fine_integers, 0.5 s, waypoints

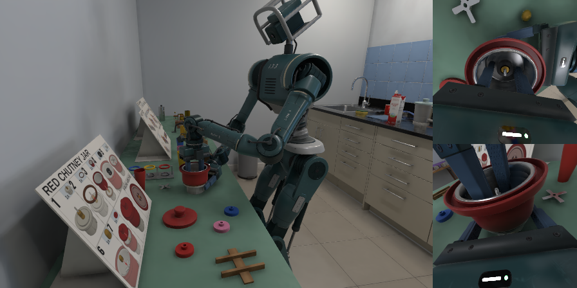R 467 162 29, 64 72 -27, 74 -67 -1, 94. L 469 165 69, 0 -1 -100, -93 -37 0, 43. Base. Camera 557 1110 463, -18 -95 -27, -98 18 0
46666,16211,2935,-19844,-8705,-14996,9371,46904,16467,6902,25947,-17635,111,4296,0,0,0

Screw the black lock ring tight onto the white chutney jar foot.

46667,16209,2941,-19873,-8698,-14984,8000,46879,16485,6921,16917,-26470,181,1966,-1,10,1
